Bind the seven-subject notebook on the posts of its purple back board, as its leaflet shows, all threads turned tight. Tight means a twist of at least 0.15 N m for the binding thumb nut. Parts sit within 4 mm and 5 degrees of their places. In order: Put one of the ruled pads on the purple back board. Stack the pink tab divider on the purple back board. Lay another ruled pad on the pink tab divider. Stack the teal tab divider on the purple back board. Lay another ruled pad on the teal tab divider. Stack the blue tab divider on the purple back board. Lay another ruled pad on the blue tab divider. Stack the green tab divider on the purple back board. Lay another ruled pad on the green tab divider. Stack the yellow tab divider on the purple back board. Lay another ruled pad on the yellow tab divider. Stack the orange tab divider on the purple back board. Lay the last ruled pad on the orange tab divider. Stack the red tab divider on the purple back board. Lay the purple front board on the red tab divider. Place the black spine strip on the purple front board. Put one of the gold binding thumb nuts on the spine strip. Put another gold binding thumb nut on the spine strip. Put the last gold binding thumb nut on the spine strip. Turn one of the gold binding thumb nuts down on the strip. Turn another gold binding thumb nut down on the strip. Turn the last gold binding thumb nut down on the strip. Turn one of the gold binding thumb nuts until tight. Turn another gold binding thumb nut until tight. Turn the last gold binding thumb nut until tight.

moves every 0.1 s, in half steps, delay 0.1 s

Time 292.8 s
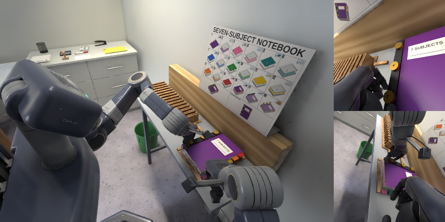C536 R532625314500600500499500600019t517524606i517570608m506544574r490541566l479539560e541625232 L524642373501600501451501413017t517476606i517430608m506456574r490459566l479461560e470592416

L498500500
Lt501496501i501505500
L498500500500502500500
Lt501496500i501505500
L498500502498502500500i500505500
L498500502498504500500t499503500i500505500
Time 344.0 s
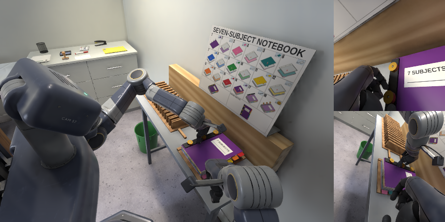C536 R532625314500600500499500600019t517524606i517570608m506544574r490541566l479539560e541625232 L540642381500600500461500408018t517477606i517430607m507456574r490460566l478461559e473588411

hold
L496500501500496500500
L496500499
hold
hold
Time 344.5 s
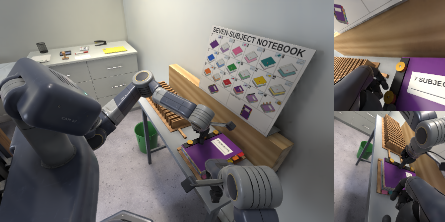C536 R532625314500600500499500600019t517524606i517570608m506544574r490541566l479539560e541625231 L540642381500600501472501404018t517477606i517430607m507456574r490460566l478461559e476588409

hold
Lt501495500i500505500
hold
L498498500500502500500
L498498500500504500500t500498500i500505500
L498498502500506500500t499503500i500502500
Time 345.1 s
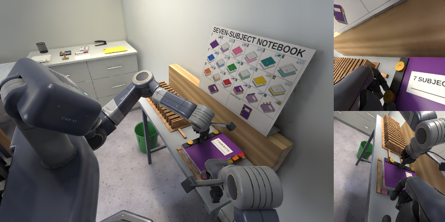C536 R532625314500600500499500600019t517524606i517570608m506544574r490541566l479539560e541625231 L540642380500600501471501404012t517473606i517435607m507456574r490460566l478461559e476588409

L498500502500510500500t500498498i501504498m500500499r500500499l501500499
L498500500500526500500t501491496i502509495m500500497r500500497l501500497
L498498500500546500500t501486495i502513493e467498529
L500498502498570500500i502512494m500500497r500500497
L500498502498592500500t501486495i503515493m500500497r500500497l501500498e429516560
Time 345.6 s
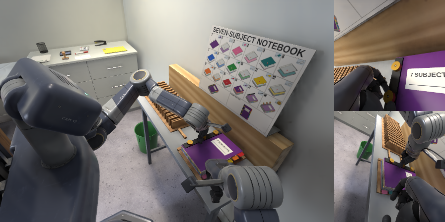C536 R532625314500600500499500600019t517524606i517570608m506544574r490541566l479539560e541625231 L540642381500600501451500413010t518472606i518436607m507456571r490460564l479461557e471588413

L500500502500600500500m500500497l501499498
L500500500500602500500m500500497r500500497l500500498e430546554
L500500500500598500500t502486494m500500497r500500497l500500498
L500500500498592498500
L500500500498588500500m500500497r500499497l500499498e479564520
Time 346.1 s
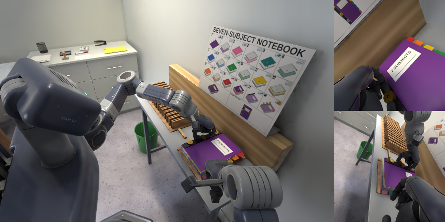C536 R532625314500600500499500600019t517524606i517570608m506544574r490541566l479539560e541625231 L540642381499600501401499486010t517471607i518436608m507456567r490460560l479460554e453597427

L500500498500588500500
L500500498500590498500
L500500498500594500500m500499499r500499499l500499499e540550489
L498500498500598500500
Re500500500 L498500498500602500500e568516464
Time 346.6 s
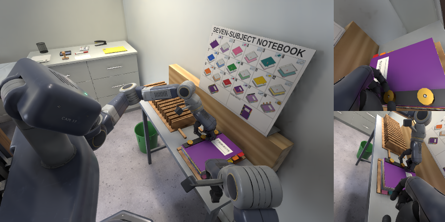C536 R532625314500600500499500600019t517524606i517570608m506544574r490541566l479539560e541625232 L540642380500600500425499566010t518471607i518436608m507456564r490459557l478459552e455613428

L498500498500604500500t501486493r500499499
L497500497500604500500
Re500500500 L497500497500586500500e572480445
L497500497500546500500
L496500499502514500500
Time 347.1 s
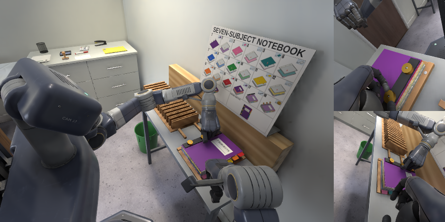C536 R532625314500600500499500600019t517524606i517570608m506544574r490541566l479539560e541625231 L541642380500600499512501599010t518471607i518436608m507455563r490458556l478458551e476613415

hold
hold
L498500500t501492496i501510495r500499500
L498500500500496500500t500499499i500502499r500499500
L498500500500490500500t500501500i500499500r500501500
